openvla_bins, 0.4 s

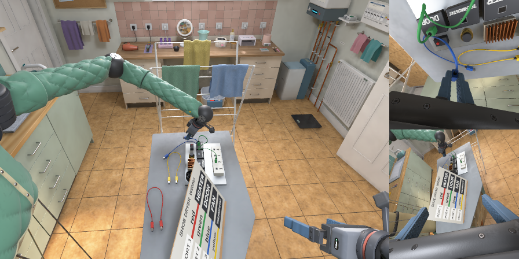R 259 209 504, -32 6 95, 94 16 31, 110. L -35 41 1284, -41 57 72, -45 56 -70, 12. Base. Camera 1837, 1 -78 -63

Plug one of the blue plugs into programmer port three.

128 128 128 128 128 128 255 158 122 121 103 208 156 0 128 128 128
